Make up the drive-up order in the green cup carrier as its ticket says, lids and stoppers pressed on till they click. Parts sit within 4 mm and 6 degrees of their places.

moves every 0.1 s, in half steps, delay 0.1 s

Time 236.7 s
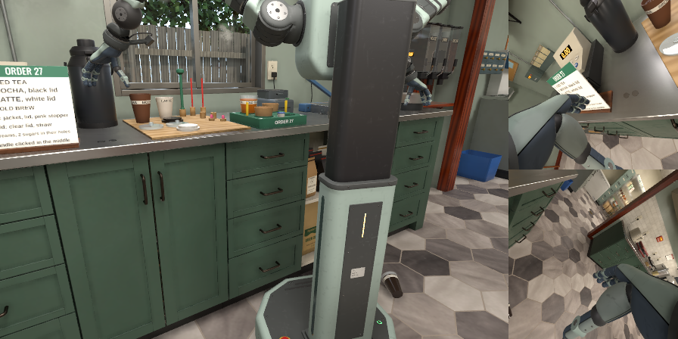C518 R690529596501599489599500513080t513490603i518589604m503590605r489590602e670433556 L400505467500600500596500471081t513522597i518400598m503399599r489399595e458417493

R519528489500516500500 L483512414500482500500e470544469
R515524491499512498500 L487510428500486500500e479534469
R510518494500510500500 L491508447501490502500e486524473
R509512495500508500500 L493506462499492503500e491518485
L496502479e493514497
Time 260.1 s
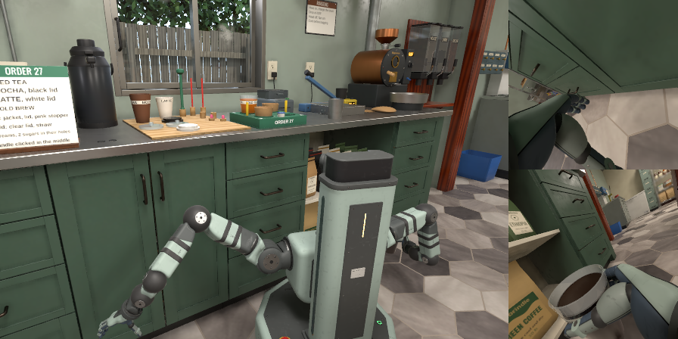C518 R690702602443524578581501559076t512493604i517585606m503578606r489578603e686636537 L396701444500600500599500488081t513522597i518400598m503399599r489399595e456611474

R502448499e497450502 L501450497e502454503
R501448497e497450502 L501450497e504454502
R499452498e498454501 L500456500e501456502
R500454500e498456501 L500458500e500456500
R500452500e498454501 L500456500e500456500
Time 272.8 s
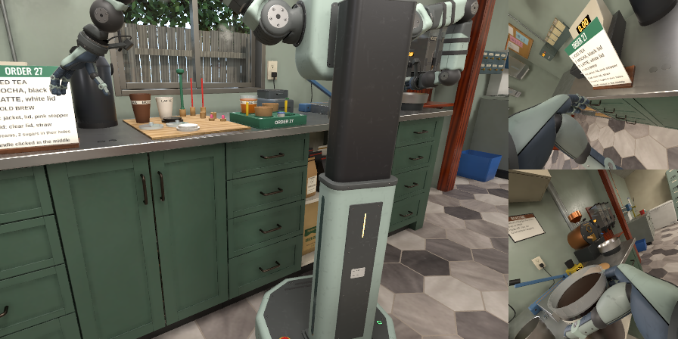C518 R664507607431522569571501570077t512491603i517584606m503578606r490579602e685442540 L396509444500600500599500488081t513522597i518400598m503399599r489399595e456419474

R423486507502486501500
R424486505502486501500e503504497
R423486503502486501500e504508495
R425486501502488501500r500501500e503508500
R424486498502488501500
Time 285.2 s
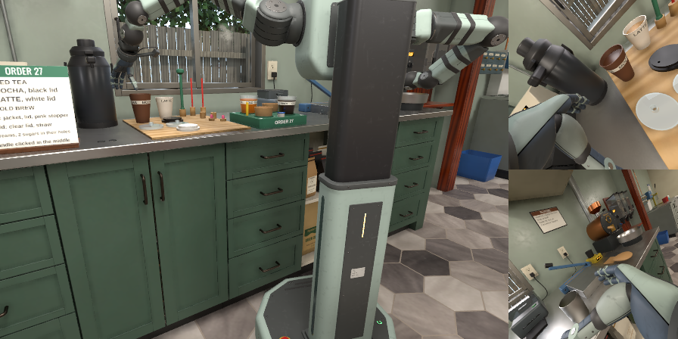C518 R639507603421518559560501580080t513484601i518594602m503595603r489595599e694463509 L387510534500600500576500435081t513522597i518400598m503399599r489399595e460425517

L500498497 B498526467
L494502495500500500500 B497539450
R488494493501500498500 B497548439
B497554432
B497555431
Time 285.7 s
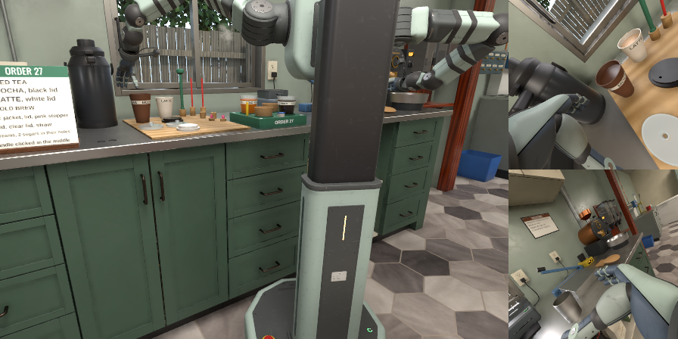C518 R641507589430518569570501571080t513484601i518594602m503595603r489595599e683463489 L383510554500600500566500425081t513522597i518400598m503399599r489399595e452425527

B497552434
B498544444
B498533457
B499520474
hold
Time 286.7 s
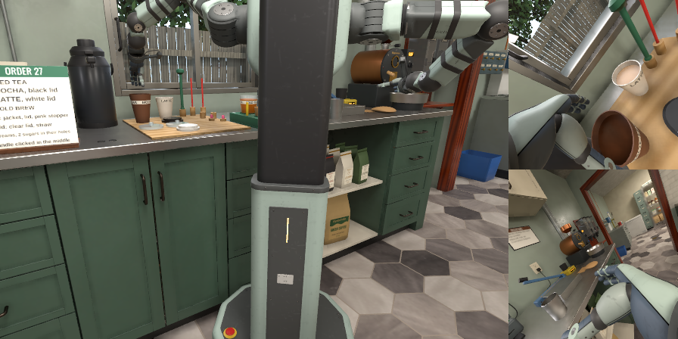C518 R639507564448518583585500553080t513484601i518594602m503595603r489595599e656463457 L379510590500600500547500412081t513522597i518400598m503399599r489399595e441425548

hold
hold
hold
hold
hold
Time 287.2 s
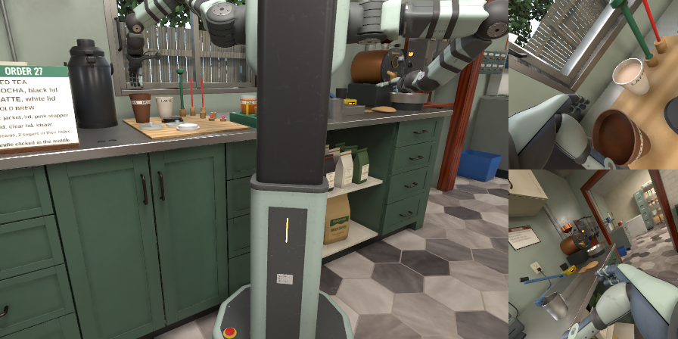C518 R638507564448518583585500553080t513484601i518594602m503595603r489595599e656463457 L378510590500600500547500412081t513522597i518400598m503399599r489399595e441425547

hold
hold
hold
hold
L503512497
L504528495
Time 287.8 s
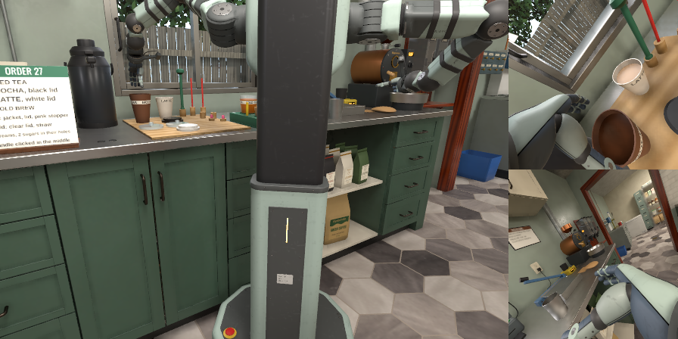C518 R638507564448518583585500553080t513484601i518594602m503595603r489595599e656463457 L378510590500600500547500412081t513522597i518400598m503399599r489399595e441425547

L504538493
L501536496
L501530496
L501520498
L501510498
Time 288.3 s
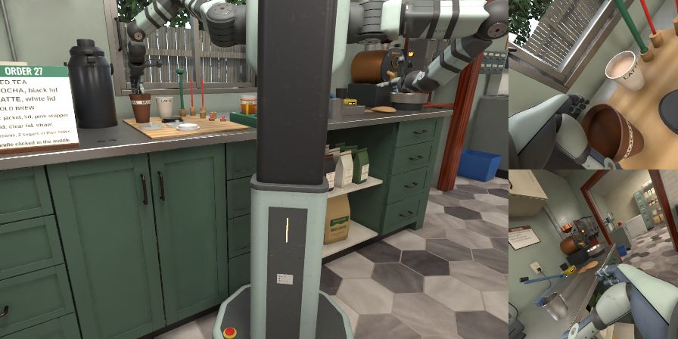C518 R638507564448518583585500553080t513484601i518594602m503595603r489595599e656463457 L379519589500600500547500412081t513522597i518400598m503399599r489399595e439429549

L501502498
hold
hold
L501498498502502501500t500497502i500503502m500503502r500503502
Lt500493504i500507504m500507504r500506504
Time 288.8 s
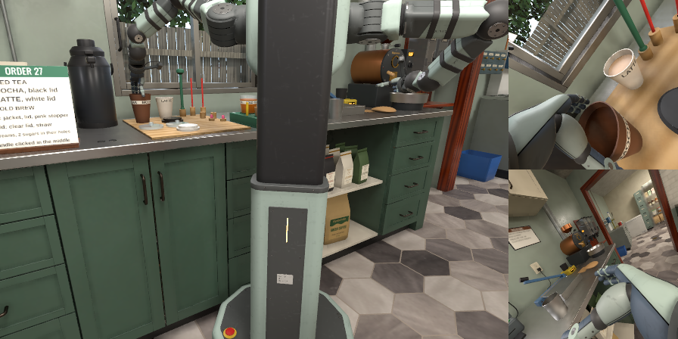C518 R638507564448518583585500553080t513484601i518594602m503595603r489595599e656463457 L379520589500600500547500412081t513522597i518400598m503399599r489399595e438430549

Lt500490506i500510506m500510506r500509506
Lt500490505i500511506m500511505r500511505
Li500511504m500512503r500512503
Lt500498501i500511502m500512501r500512501
Li500499499m500506500r500506500
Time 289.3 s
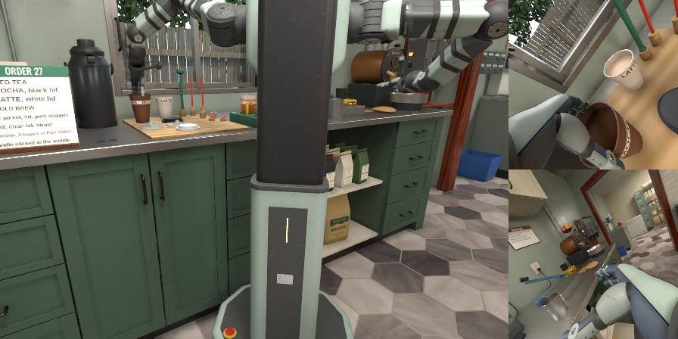C518 R638507564448518583585500553080t513484601i518594602m503595603r489595599e656463457 L379520589500600500547501412081t512514602i518412604m503414605r489413602e438430549

Lt501491503i500499500m500501500
Lt501476506i500503502m500502501r500499500
Lt501465505i499515504m500507501
Lt501465504i499519504m501511501r501504501
Li499521504m501513500r501509501
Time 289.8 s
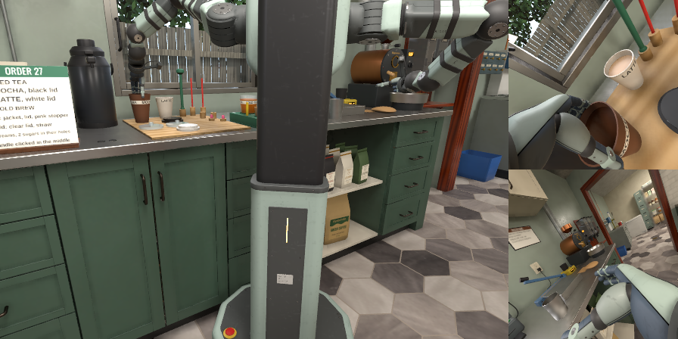C518 R638507564448518583585500553080t513484601i518594602m503595603r489595599e656463457 L379520589500600500547500412081t513509604i518410604m502412605r489415601e438430549

Lt500469502m501514500
Lt500469503
L501500496t500468503
L501486496t500467503i499517503m501512501r501506501
L504470499
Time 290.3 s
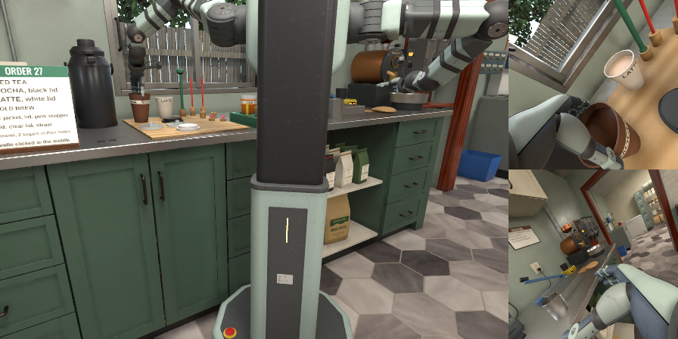C518 R638507564448518583585500553080t513484601i518594602m503595603r489595599e656463457 L379519589500600500547501412081t513511603i518413605m503414605r489417602e438430549

L520454504500504500500
L539446508500506500500
L559444513500508500500
L572448517502510501500i498517503r501507501
L580456519502510501500
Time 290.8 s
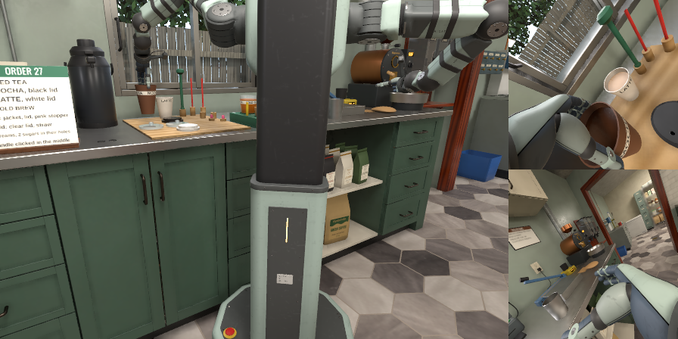C518 R638507564448518583585500553080t513484601i518594602m503595603r489595599e656463457 L388509592500600500543500410081t513511603i518413605m503414605r489417602e445422549

L582462520500510500500
L582462520500510500500
L582464520500512500500
L582466520500512500500
L582468520500512500500t498467503
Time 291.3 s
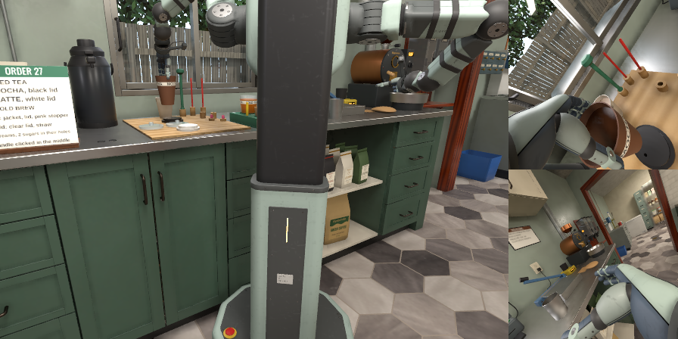C518 R638507564448518583585500553080t513484601i518594602m503595603r489595599e656463457 L409500597500600501533501406081t513511603i518413605m503414605r489417602e462413550

L582470520500510500500e567484501
L582470520500510500500e568488499
L584472521500512500500
L583472523500512500500
L582474520501512498500
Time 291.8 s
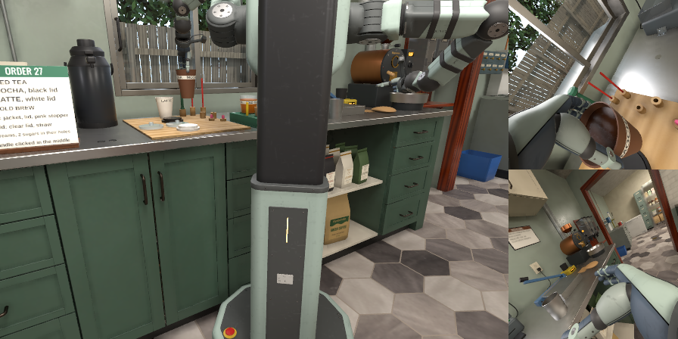C518 R638507564448518583585500553080t513484601i518594602m503595603r489595599e656463457 L431493604500600501524501403081t513511603i518413605m503414605r489417602e480408549

L582476520501512498500
L584476521500512500500
L583478523500510500500
L583478523500510500500
L582478520500512500500e537492476
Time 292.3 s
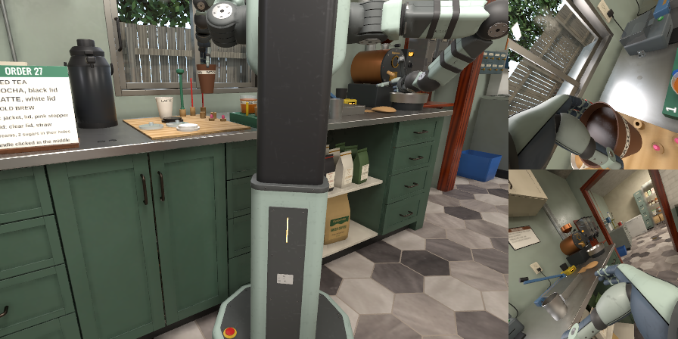C518 R639507564448518583585500553080t513484601i518594602m503595603r489595599e656463457 L453488610500600500514500401081t512511603i518413605m503414605r489417602e495406545

L584480521500512500500e521482469
L582482520501512498500e510480470
L581482522501512498500e507484473
L581484522500512500500t498468503m502512500r502507501e503486478
L583486523500512500500e501488484
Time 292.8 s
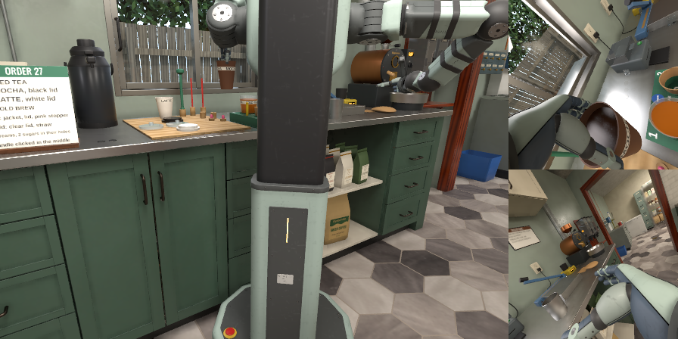C518 R639507564448518583585500553080t513484601i518594602m503595603r489595599e656463457 L475484616500600500503500400081t512511603i518413605m503414605r489417602e501403538

L586488521502512501500e497490489
L586490521502512501500e496496494
L584492521500512500500e496500501
L581496522501512498500e497504510
L581500522501510498500e500510515
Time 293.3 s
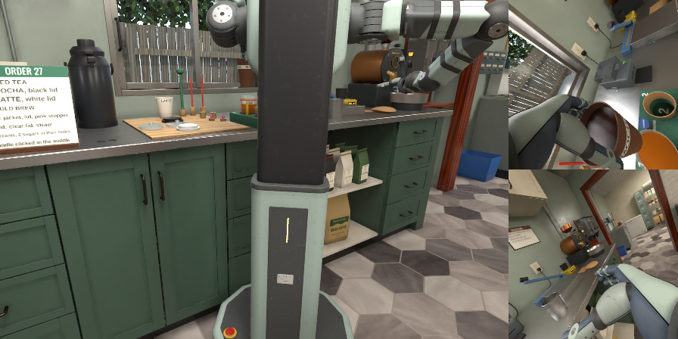C518 R639507564448518583585500553080t513484601i518594602m503595603r489595599e656463457 L498482622500600500492500400081t512511603i518413605m504414605r489417602e501401535

L584506521500510500500e500514519
L584510521502512501500e507520525
L580518519503512499500e509524530
L574530519501510498500e512530535
L558542515500508500500e506534540
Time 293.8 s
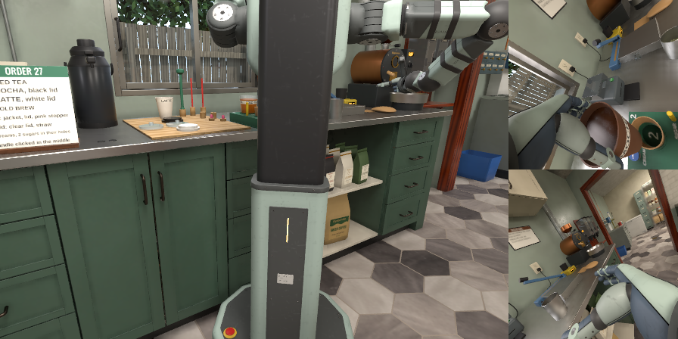C518 R639507564448518583585500553080t513484601i518594602m503595603r489595599e656463457 L520486628500600500483501402081t512511603i518413605m504414605r489417602e502404540

L541548511500506500500e505534537
L520542504e506528527
L506530500502502501500e507520517
L501514496
hold
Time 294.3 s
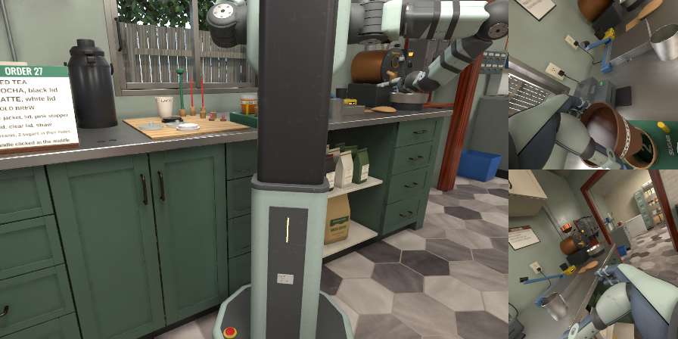C518 R639507565448518583585500553080t513484601i518594602m503595603r489595599e656463457 L528497631500600500479500402081t512511603i518413605m504414605r489417602e503411547

hold
hold
L496496499
Lt500469503i497516503
L494496498
L492494498
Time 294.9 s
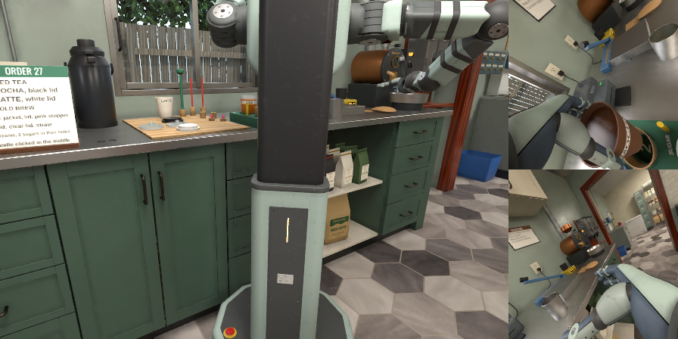C518 R639507564448518583585500553080t513484601i518594602m503595603r489595599e656463457 L528498631500600501479501402081t512511603i518413605m504414605r489417602e504412547

hold
hold
hold
hold
hold
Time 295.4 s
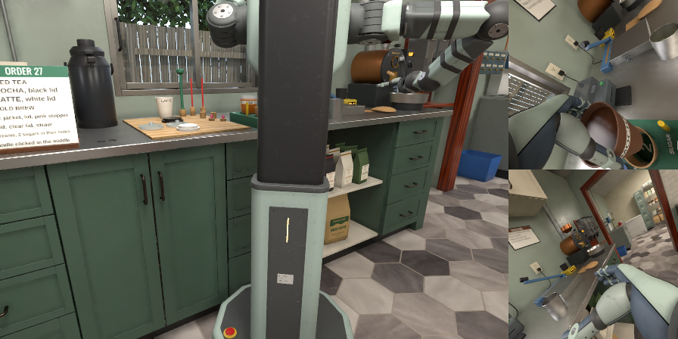C518 R639507564448518583585500553080t513484601i518594602m503595603r489595599e656463457 L527497631500600501479501402081t513511603i518412604m504414605r489417602e503411547

hold
hold
hold
L499496496
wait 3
L492508493
L487520487
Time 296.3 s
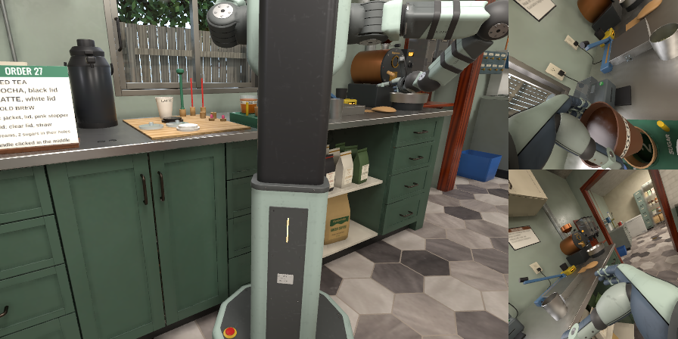C518 R639507564448518583585500553080t513484601i518594602m503595603r489595599e656463457 L528497630500600501479501402081t513511603i518412604m504414605r489417602e503411547

L487534487501500503500
L492538493e500518519
L496548494e491524527
L497550497
L497554497
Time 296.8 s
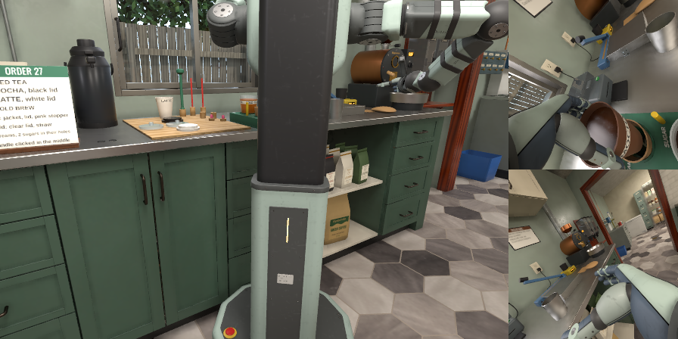C518 R639507564448518583585500553080t513484601i518594602m503595603r489595599e656463457 L526507629499600501479501402081t513511603i518412604m504414605r489417602e503414550

L497550497t498469503i499517503
L499542497
L499530497
L497520497
L497514497
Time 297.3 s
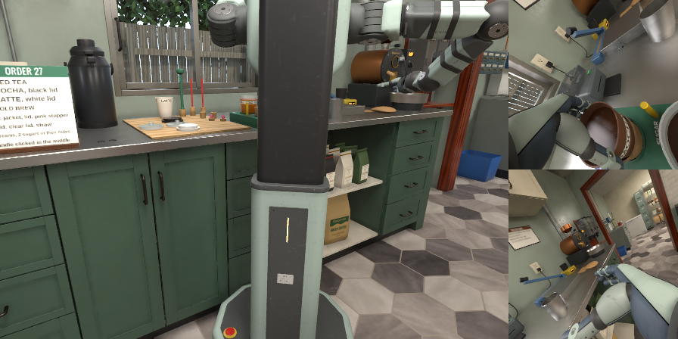C518 R639507564448518583585500553080t513484601i518594602m503595603r489595599e656463457 L526519629499600501478501402081t512511603i518413605m504414605r489417602e503421556

L497506497
hold
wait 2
L497502497t499485503i499508502m500506501r501503500
Lt501500500i500501500m500501500r500501500
L497500497t500501500i500499500m500499500r500499500
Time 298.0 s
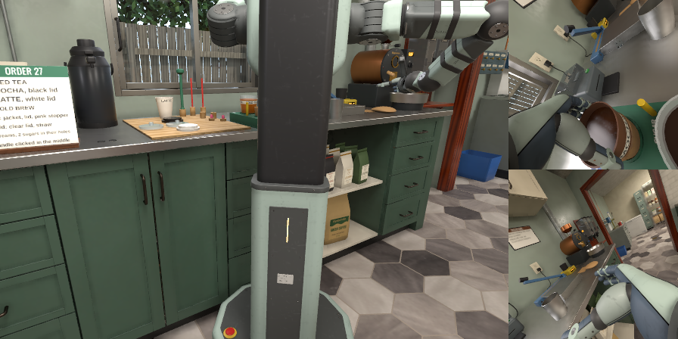C518 R639507564448518583585500553080t513484601i518594602m503595603r489595599e656463457 L526522629499600502478501402081t512512603i518412604m503414605r489416602e504423556

hold
Lm500499500r500499500
Lt500499500i500501500m500499500r500499500
Lt500503499i500497499m500495499r500495500
Lt500505497i499494497m500491496r500488497
Lt500507496i499491494m500489494r500487495
Lt498506496i499491493m500491494r500489494
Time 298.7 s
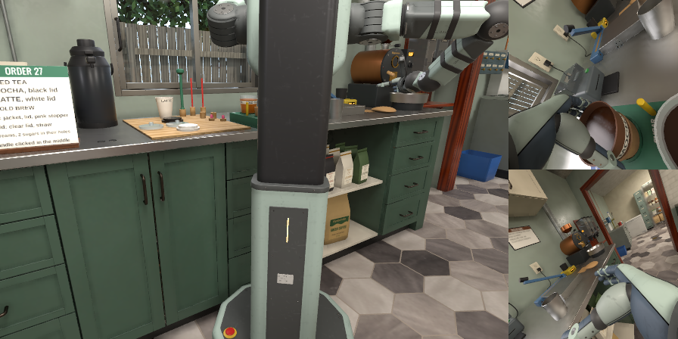C518 R639507564448518583585500553080t513484601i518594602m503595603r489595599e656463457 L526522629499600501478501402081t512517600i518405602m503406603r489407601e504423556

Li499494495m500495497
Li500498498
Lt502501499
hold
Lt502500500i500501501
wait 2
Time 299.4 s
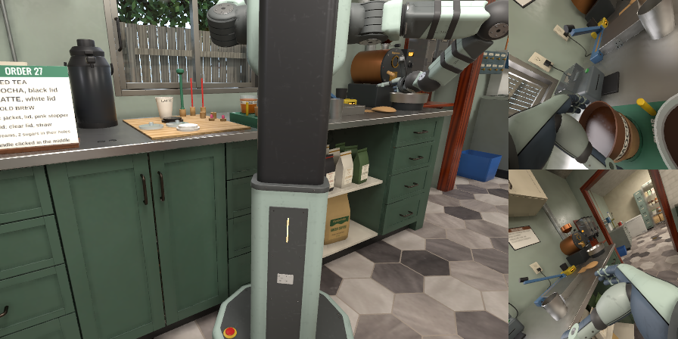C518 R639507564448518583585500553080t513484601i518594602m503595603r489595599e656463457 L526522629499600501479501402081t513521597i518400598m503399599r489399596e504423556

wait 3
L499478497t500496502i500503502m500504502r500504502
L497456497t500494503i500504502m500503501
L494448494t500499501i500502501m500502501r500502501
L485456487500498500500t500497501i500502501r500501501
L461468473500496500500t500490503i500507503m500504501
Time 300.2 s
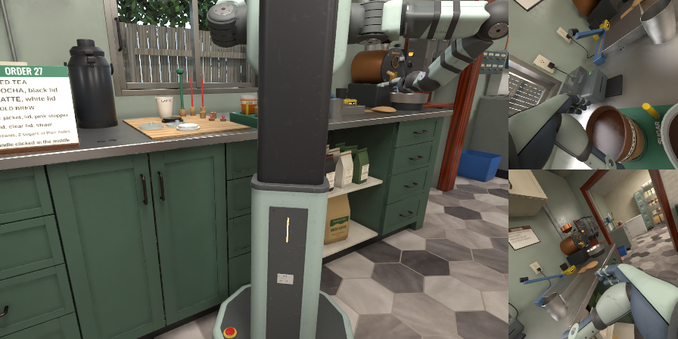C518 R639507564448518583585500553080t513484601i518594602m503595603r489595599e656463457 L525515628499600501479501402081t512517600i517404600m503402600r489402597e503419554

L434478458498494499500t500501499i500500501m500501501
L412486447498494499500t501500500i500501500
L403490443500494500500t500505498i500497498
L396494444500492500500
L394496449500490500500
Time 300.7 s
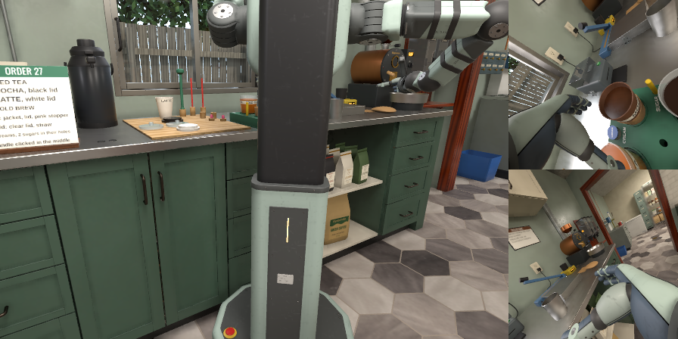C518 R639507564448518583585500553080t513484601i518594602m503595603r489595599e656463457 L509510618499600501483501401081t513516600i517406601m503403601r489402598e494408547

L393498455498492499500t500501500i500499500
L391500461498492499500
L387500466500490500500
L385500473500490500500
L385502480500492500500
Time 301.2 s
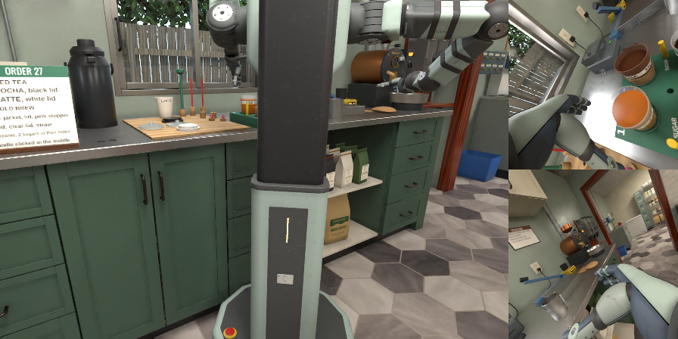C518 R639507564448518583585500553080t513484601i518594602m503595603r489595599e656463457 L481509607499600501491501400081t513518600i518404600m503403601r489402598e477403542

L385504486500492500500
L384504494498490499500
L382504502498490499500
L384504509500490500500
L384506513500490500500
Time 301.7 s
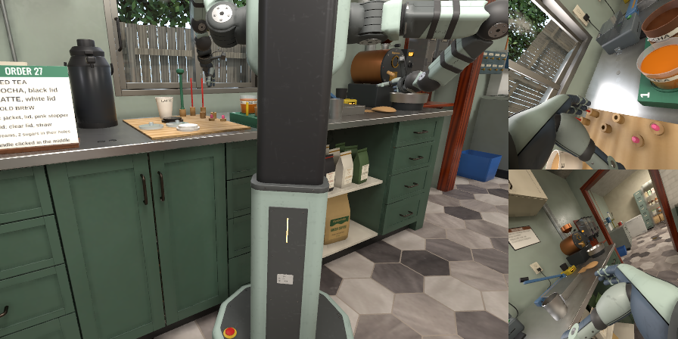C518 R639507564448518583585500553080t513484601i518594602m503595603r489595599e656463457 L451510605500600500500500400081t513518600i518404600m503403601r489402598e458405539

L386506520500490500500
L388506527500492500500
L390508534500492500500
L393508539500492500500
L396510542502492501500
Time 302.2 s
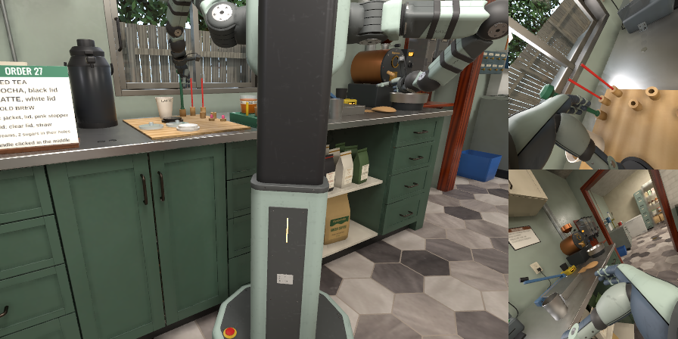C518 R638507564448518583585500553080t513484601i518594602m503595603r489595599e656463457 L422512611500600499507499400081t513518600i518404600m503403601r489402598e444415541

L404512545502492501500
L417512543502492501500
L433510537500494500500
L454510525500496500500
L472510514
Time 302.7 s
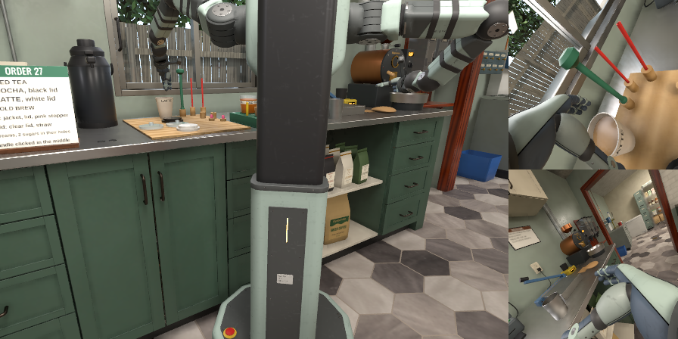C518 R638507564448518583585500553080t513484601i518594602m503595603r489595599e656463457 L399515623501600499514499401081t513518600i518404600m503403601r489402598e434432546

L487506506502498501500
hold
L501498498
hold
hold
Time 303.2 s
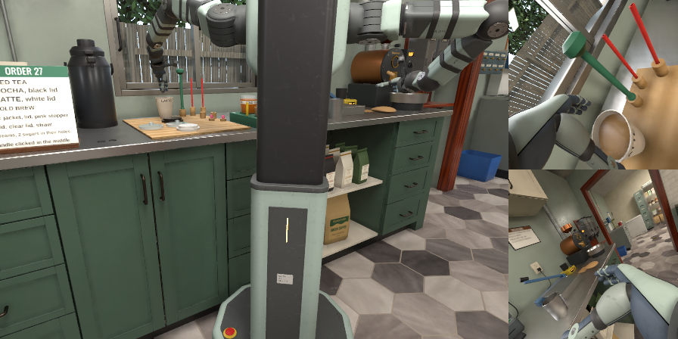C518 R638507564448518583585500553080t513484601i518594602m503595603r489595599e656463457 L395517625501600500515500401081t513518600i518404600m503403601r489402598e432437548

hold
hold
L503498499
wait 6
L501512496
L502526494
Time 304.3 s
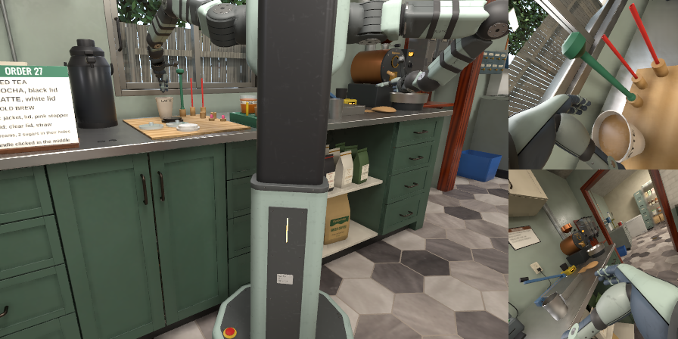C518 R638507564448518583585500553080t513484601i518594602m503595603r489595599e656463457 L395517625500600500515500401081t513518600i518404600m503403601r489402598e433437548

L502536494502500501500
L501534496
L501528498
L501520498
hold
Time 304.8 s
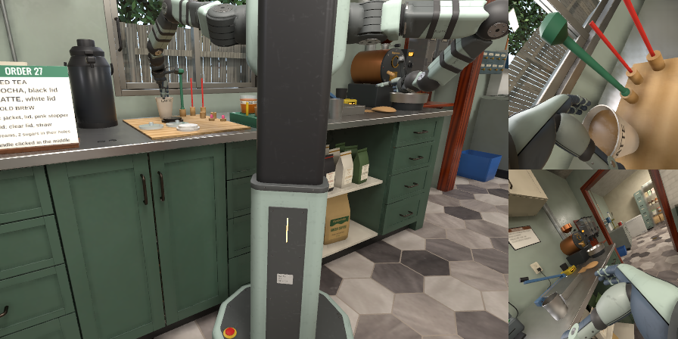C518 R638507564448518583585500553080t513484601i518594602m503595603r489595599e656463457 L395525625500600500515500401081t513518600i518404600m503403601r489402598e432442549

hold
hold
hold
L501498498499502502500t500498501i500501501m500502501r500502501
Lt500495503i500505503m500505503r500506503
Lt500492504i500508504m500509504r500509504
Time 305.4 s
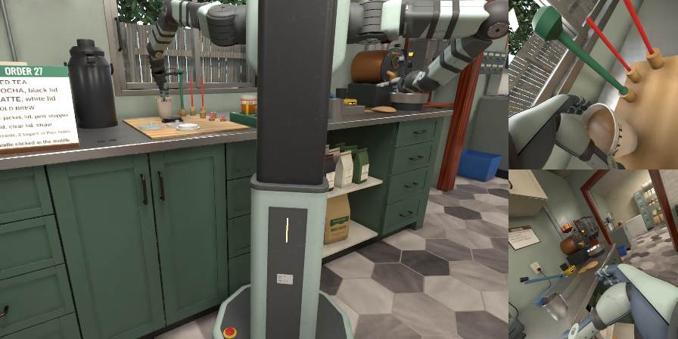C518 R638507564448518583585500553080t513484601i518594602m503595603r489595599e656463457 L396526625500600500515500401081t513517600i517404600m503403601r489403598e432443549

Lt500489504i500510504m500511503r500511503
Lt500488503i500511503m500512502r500511502
Lt500493502i500509502m500511501r500510500
Lt500504499i500503501m500506500r500505500
Lt500493502i500507502m500502500r500503500
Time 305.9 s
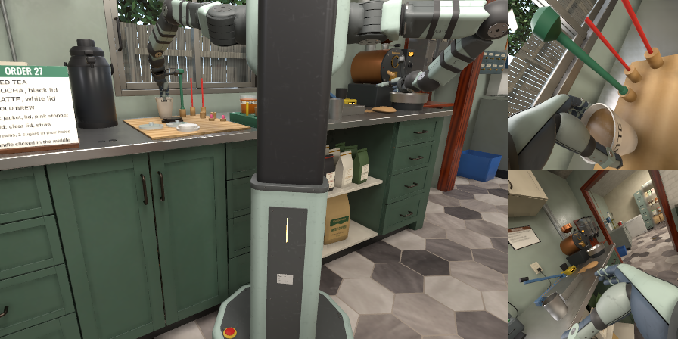C518 R638507564448518583585500553080t513484601i518594602m503595603r489595599e656463457 L396526625499600500514500401079t513508604i517416605m503416605r489418602e432443549

Lt500477503i500512502m500504500r500501500
Lt501463502i500517501m500506500r500501500
Lt501466502r500505500
L500500500t501466502i499521500m501513500r501507501
hold
